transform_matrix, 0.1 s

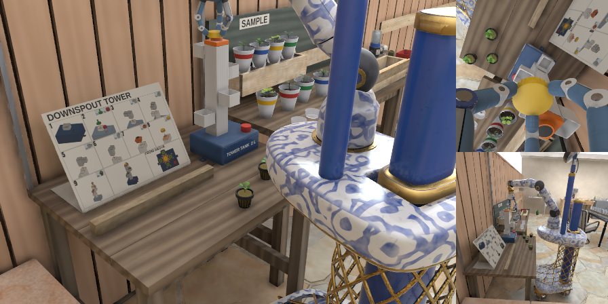R 541 102 457, 0 1 -100, 96 29 0, 42, tips 0 -28 145, 25 15 146, -26 15 146. Base. Camera -640 733 710, 78 -44 -45, -49 -87 0
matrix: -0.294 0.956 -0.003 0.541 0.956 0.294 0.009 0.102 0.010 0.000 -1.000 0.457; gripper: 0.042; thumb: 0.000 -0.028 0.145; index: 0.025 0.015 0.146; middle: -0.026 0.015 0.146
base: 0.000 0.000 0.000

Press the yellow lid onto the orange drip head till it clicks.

matrix: -0.298 0.955 0.001 0.590 0.955 0.298 0.011 0.074 0.010 0.004 -1.000 0.475; gripper: 0.028; thumb: 0.000 0.003 0.128; index: -0.012 -0.006 0.120; middle: 0.011 -0.008 0.120
